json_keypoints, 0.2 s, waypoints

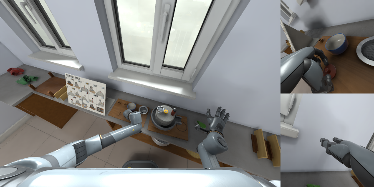R 395 -455 191, 54 -20 -82, 50 -71 50, 47, tips 71 87 86, 34 146 93, 6 155 100, -22 148 93. L 497 91 20, 3 1 -100, -74 -68 -3, 14, tips 17 -25 107, 26 -67 109, 6 -44 75, -13 -40 66. Base. Head 0 50. Camera 127 0 783, 64 0 -77, 0 -100 0
{"right": {"points": [330.3, -431.0, 288.9, 378.7, -431.3, 174.1, 411.7, -478.6, 207.5], "thumb": [70.6, 87.2, 85.7], "index": [33.7, 146.0, 92.6], "middle": [5.6, 154.7, 99.7], "ring": [-22.3, 147.6, 92.8]}, "left": {"points": [493.0, 90.4, 140.1, 484.1, 79.7, 19.7, 509.5, 103.0, 20.7], "thumb": [17.1, -24.7, 107.4], "index": [25.8, -67.5, 108.9], "middle": [5.6, -43.8, 75.4], "ring": [-13.1, -40.3, 66.4]}, "base": [0.0, 0.0, 0.000], "head": [0.002, 0.873]}

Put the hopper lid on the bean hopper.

{"right": {"points": [330.3, -430.9, 288.9, 378.7, -431.2, 174.2, 411.7, -478.4, 207.6], "thumb": [70.8, 87.1, 85.7], "index": [33.6, 146.3, 92.3], "middle": [5.6, 156.7, 96.8], "ring": [-22.4, 147.7, 92.6]}, "left": {"points": [492.9, 90.8, 138.4, 484.0, 79.8, 18.0, 509.6, 103.2, 18.9], "thumb": [17.5, -24.7, 107.4], "index": [25.8, -68.0, 109.0], "middle": [5.6, -43.8, 75.6], "ring": [-13.2, -40.3, 66.7]}, "head": [0.005, 0.872]}
